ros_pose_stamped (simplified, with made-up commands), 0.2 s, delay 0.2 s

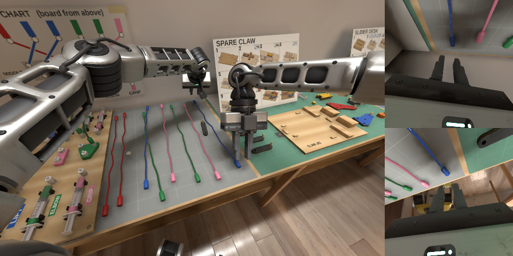R 380 -66 58, -54 -16 -83, 29 -96 -1, 21. L 699 137 60, 54 15 -83, -27 96 0, 21. Base. Head 13 43. Camera 121 18 380, 71 16 -68, 22 -98 0
right_pose: {position: {x: 0.3798, y: -0.0662, z: 0.0582}, orientation: {x: 0.946, y: 0.143, z: -0.290, w: 0.041}}
right_gripper: {position: 0.0211}
left_pose: {position: {x: 0.6992, y: 0.1367, z: 0.0600}, orientation: {x: -0.130, y: 0.947, z: 0.040, w: 0.292}}
left_gripper: {position: 0.0209}
base: {forward: 0.0000, left: 0.0000, turn_left: 0.000}
head: {pan: 0.222, tilt: 0.751}

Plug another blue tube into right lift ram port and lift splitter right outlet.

right_pose: {position: {x: 0.3852, y: -0.0625, z: 0.0300}, orientation: {x: 0.933, y: 0.128, z: -0.332, w: 0.046}}
right_gripper: {position: 0.0281}
left_pose: {position: {x: 0.6880, y: 0.1324, z: 0.0312}, orientation: {x: -0.135, y: 0.931, z: 0.049, w: 0.335}}
left_gripper: {position: 0.0279}
